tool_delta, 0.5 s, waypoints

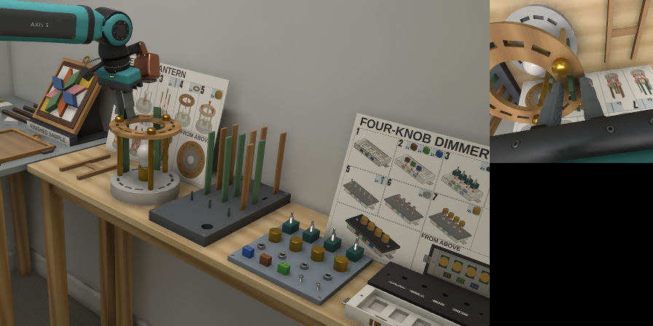R -279 414 1374, 13 98 18, -83 0 55, 24. Camera 619, 3 36 93, 100 -7 0

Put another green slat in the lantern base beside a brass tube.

R491491472500500500499
